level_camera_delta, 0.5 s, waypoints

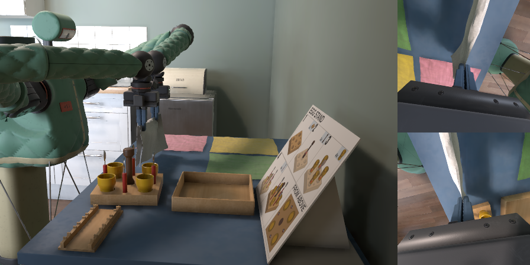R -187 265 1251, 0 100 0, 100 0 -10, 2. L -165 264 1450, 0 100 0, -99 0 11, 2. Base. Camera 419, 0 22 98, 100 -2 0

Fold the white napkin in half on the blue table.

R533522497501501505498 L533522497501499505499 B500500500
